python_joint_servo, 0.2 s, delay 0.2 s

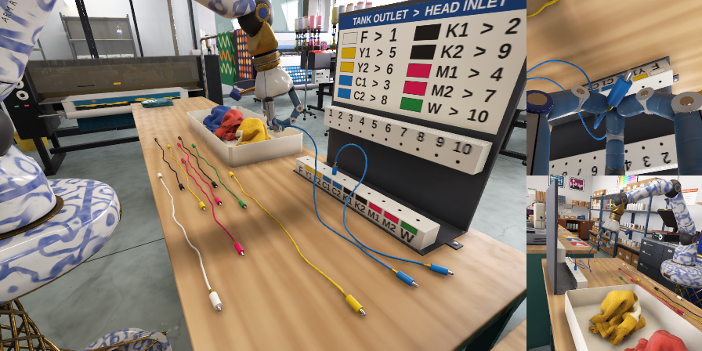R joints 7 31 4 84 -4 50 -40, 636 -44 1012, 26 -3 -97, 76 62 19, 4, tips 0 -15 131, 9 6 130, -3 3 130. Torso joints 529. Base. Camera 297 -583 1190, 41 80 -44, 88 -47 -3
arm.servo_j([0.122, 0.539, 0.072, 1.471, -0.063, 0.869, -0.698])
arm.gripper.move(0.004)
arm.move_thumb(0.000, -0.015, 0.131)
arm.move_index(0.009, 0.006, 0.130)
arm.move_middle(-0.003, 0.003, 0.130)
torso.move(0.529)
base.move(0.000, 0.000, 0.000)

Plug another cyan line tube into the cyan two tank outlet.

arm.servo_j([0.495, 0.549, 0.332, 1.582, 0.058, 0.510, -1.440])
arm.gripper.move(0.000)
arm.move_thumb(0.000, -0.010, 0.129)
arm.move_index(0.006, 0.003, 0.127)
arm.move_middle(0.001, -0.001, 0.126)
